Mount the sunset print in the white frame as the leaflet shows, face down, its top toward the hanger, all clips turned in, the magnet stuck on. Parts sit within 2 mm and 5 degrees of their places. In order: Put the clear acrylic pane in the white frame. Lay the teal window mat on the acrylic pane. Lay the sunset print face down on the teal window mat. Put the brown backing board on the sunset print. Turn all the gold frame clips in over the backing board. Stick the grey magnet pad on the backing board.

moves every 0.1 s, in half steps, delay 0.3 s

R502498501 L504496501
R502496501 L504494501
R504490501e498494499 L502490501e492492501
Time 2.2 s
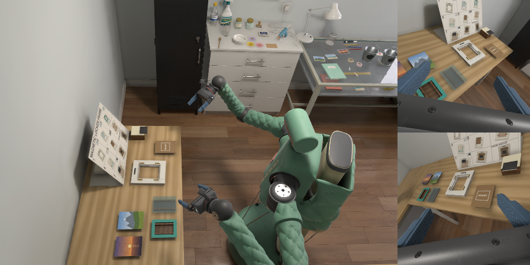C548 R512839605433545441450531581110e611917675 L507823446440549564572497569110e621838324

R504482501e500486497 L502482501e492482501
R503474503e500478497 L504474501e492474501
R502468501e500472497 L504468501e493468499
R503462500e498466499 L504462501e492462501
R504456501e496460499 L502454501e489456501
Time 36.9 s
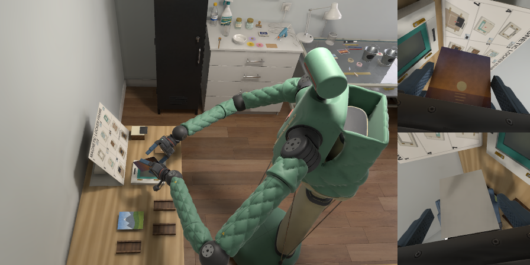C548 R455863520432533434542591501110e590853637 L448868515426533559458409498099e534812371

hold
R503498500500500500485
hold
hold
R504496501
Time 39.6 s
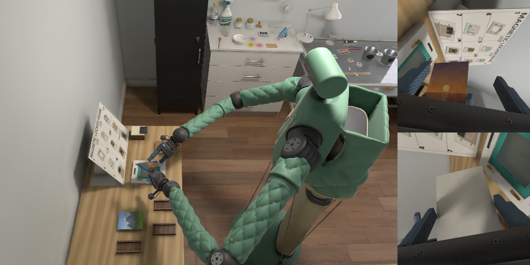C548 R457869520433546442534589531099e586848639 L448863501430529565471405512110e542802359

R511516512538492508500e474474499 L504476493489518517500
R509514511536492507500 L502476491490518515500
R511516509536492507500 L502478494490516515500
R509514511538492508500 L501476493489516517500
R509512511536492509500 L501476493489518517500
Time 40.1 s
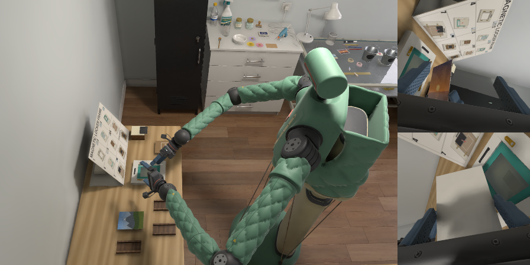C548 R459874522432559457523573564099e581842641 L447856498438527574490404526110e543798356

R509510511535492508500 L502474491489518517500
R512514510536492507500 L504476493489516517500
R511512512538492508500 L501474493490516515500
R509512511536492509500 L502478494490516515500
R509512511536492509500 L502476494489518517500
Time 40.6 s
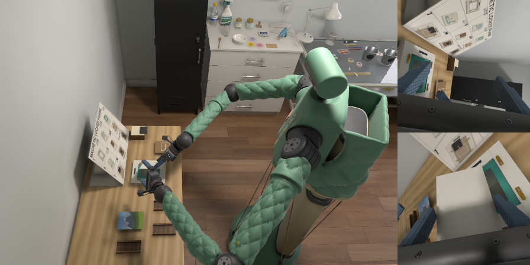C548 R461878525430566473512549586099e576835641 L447851496446526580509407536110e546796353

R508512512538492508500 L502476494489518517500
R508516512536494507500 L501476493490516515500
R509524511530494507500 L502480494491514514500
R508532506523494506500 L504482495494510510500
R506540505513496503500 L504490498496506507500
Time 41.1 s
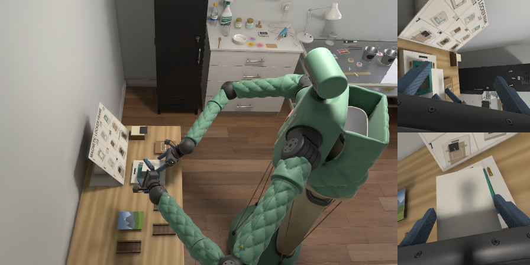C548 R463882527426566488503521598099e571830640 L447847493454528585526413542110e549798352

R504534501
hold
R502500501
hold
hold
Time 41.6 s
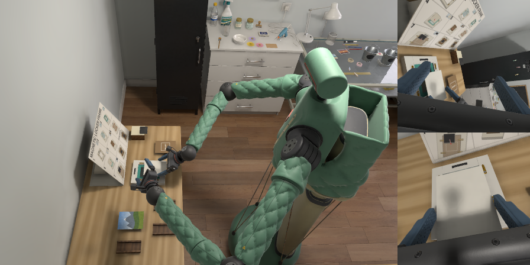C548 R464891529423564498498500600099e569831637 L447843492460529587538419544110e551799351

R494500501500500497500
R484504500497500495500
R472508500496500492500
R465514502496500489500
R469512500496500489500
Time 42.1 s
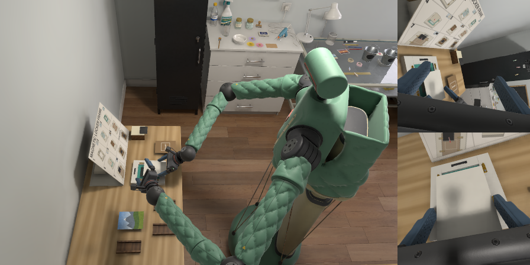C548 R463892529424565498498501600099e569831637 L447843492460529587538419544110e551799351

R479508501496500492500
R492506501
R499508502
R502508501
R502506501
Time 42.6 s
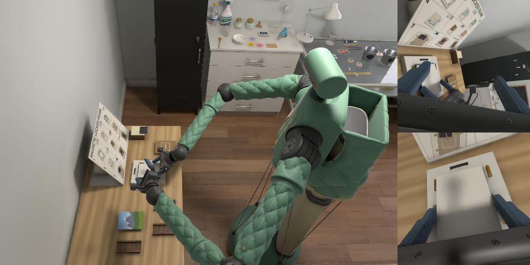C548 R455896529429571496498504600099e565828633 L447844492460529587538419544110e551799351

R500502503
R499500504
R499498504503500500500
R500500503506500499500
R501500498506500499500
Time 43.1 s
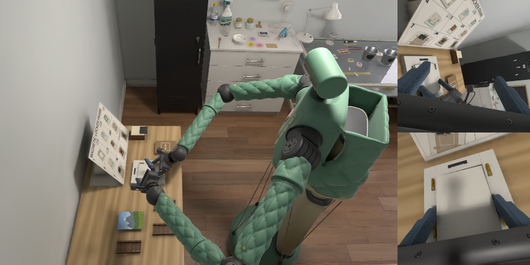C548 R455898529429571496498504600099e565829632 L447843492460529587538419544110e551799351

R501500498503500500511
R500500500
hold
hold
hold
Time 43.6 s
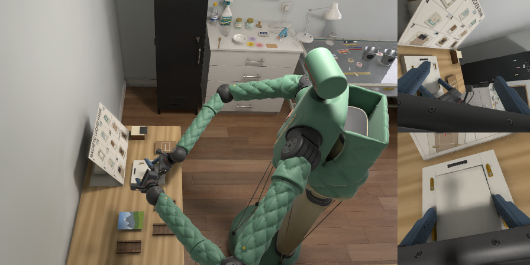C548 R454899529430571498498501600103e564829630 L447843492460529587538419544110e551799351

hold
R503478503 L503498500497504503500
R505460507502500501500 L504504498495506506500
R515452526500500503500 L505508494492510509500
R527458546499500504500 L506512492491514514500
R540474570501498506500 L506514492490516515500
R547490584501498508500 L505514494490514515500
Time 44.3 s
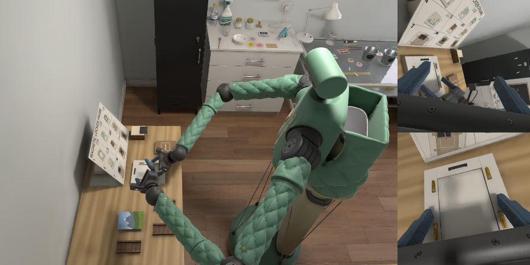C548 R454895530430571498498500600110e564827632 L447844492461529587541420545110e551800351

R549498591501498508500 L504514493490514515500
R551500592499498507500 L506518492490516515500
R551498589499498507500 L506516490490516515500
R551498592501498508500 L505516488490516515500
R549496588501498508500 L505516491490516512500
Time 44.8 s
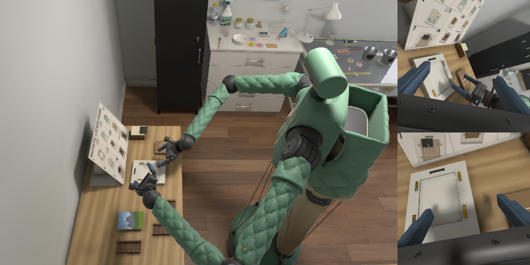C548 R462890545426567498497500600110e575824650 L447848490468532589554429545110e552804352

R549498588501500508500 L505516491491514514500
R541498573501500506500 L504510493493512512500
R529498550499498504500 L507508495494508508500
R514496524 L504500498496504505500
L501500498
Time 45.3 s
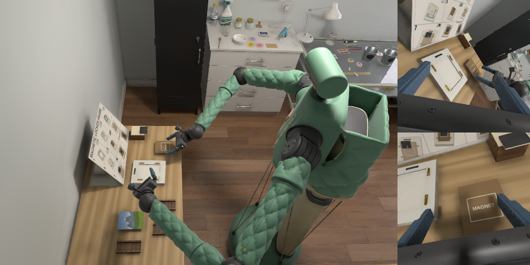C548 R474890569422562496495500600110e594822669 L448853487477537590569441542110e553807353

hold
R500498500
R502500501
R499510502
R493524502
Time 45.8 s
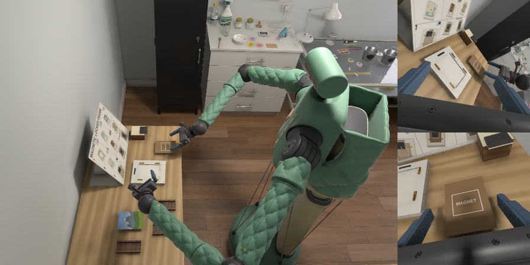C548 R479890578420560496495500600110e600821674 L449855486479539590574447541110e552807353

R490538502
R490544502500502500500
R494534501
R497518500
hold
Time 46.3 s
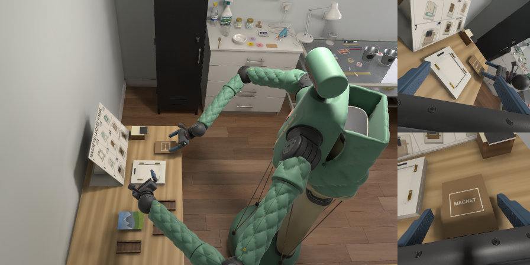C548 R477895578420560496495500600110e599824672 L449855486479539590574447541110e552807353

hold
hold
R503498503500500500485
hold
hold
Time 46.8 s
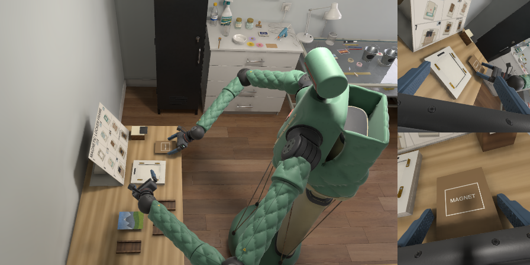C548 R476901578420560496496500600110e599827670 L449855486479539590574447541110e552807353

R503496500
hold
R503496500502500501495
hold
hold
hold
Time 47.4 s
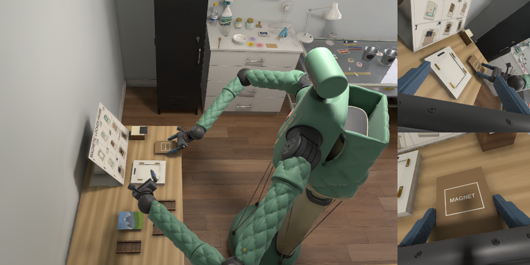C548 R476901578420560497496500600099e599827670 L449855486479539590574447541110e552807353

R501478498 L504500498497504503500
R498462490 L505504497495508506500
R490456463 L505510494493512512500
R481466432 L505516491490514515500
R473478410500502500500 L505518488490516515500
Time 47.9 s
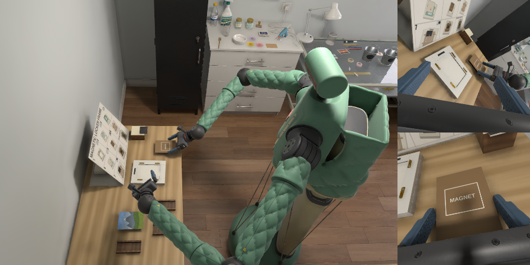C548 R476898578420560497496499600099e599826670 L449856486480540589575448540110e552807353

R471488398 L505518488489518517500
R470494392499502502500 L506518490489518517500
R471494395499502502500 L506516490489516517500
R471494395 L508516491489516517500
R471492400500502500500 L506516490490516515500
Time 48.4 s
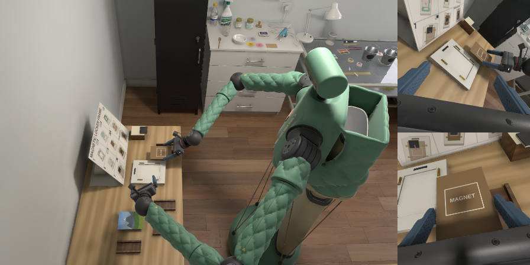C548 R469892557420560498496499600099e587828660 L449861483487546588587462532110e552809354

R477494418 L504514493490514512500
R485492440500502500500 L502508494492510509500
R495494472 L504500498
R501494490
hold
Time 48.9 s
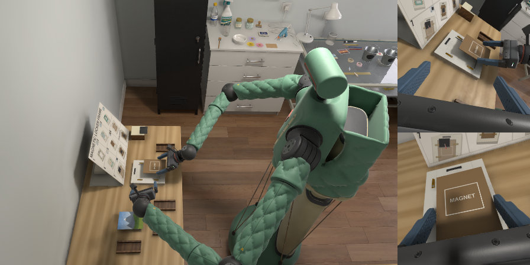C548 R462892532420560499498500600099e573833639 L450866480493553585594476523110e551809355

L502496501
hold
hold
R500498500
hold
